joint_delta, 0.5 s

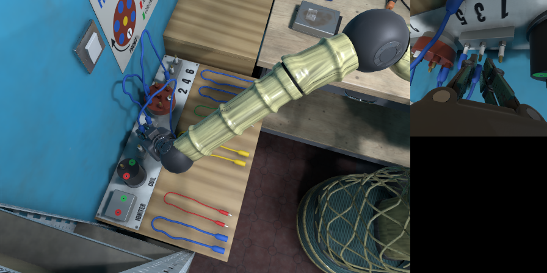R joints 115 -2 29 66 -88 -55 106, 1045 -80 118, 57 -45 -69, 62 79 0, 16. Torso joints 583. Camera 827 220 953, 4 -36 -93, -99 -15 2

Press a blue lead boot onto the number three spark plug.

R500500500500500499500484
